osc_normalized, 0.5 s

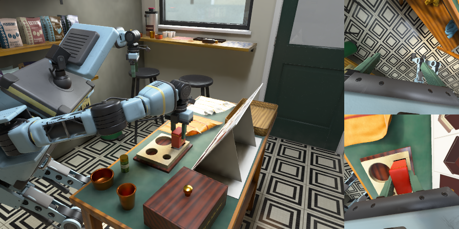R 644 -54 82, 1 0 -100, 87 -49 0, 37. L 391 453 214, 0 0 -100, 0 -100 0, 110. Base. Camera 611 -925 606, 0 90 -44, 100 0 1

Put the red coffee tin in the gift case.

[0.002, 0.003, -0.051, 0.000, 0.000, -0.007, 0.51, 0.000, 0.000, 0.000, 0.000, 0.000, 0.000, -1.00, 0.000, 0.000, 0.000]
